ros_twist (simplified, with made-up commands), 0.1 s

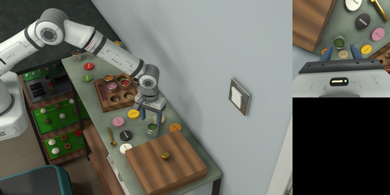R 643 -282 78, 0 0 -100, -68 73 0, 58. Base. Camera 319 -1281 1186, 22 70 -68, 94 -33 -4

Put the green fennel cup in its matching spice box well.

twist: {linear: {x: -0.003, y: 0.002, z: -0.017}, angular: {x: 0.00, y: 0.00, z: 0.00}}
gripper: {position: 0.058}
cmd_vel: {linear: {x: 0.000, y: 0.000}, angular: {z: 0.00}}
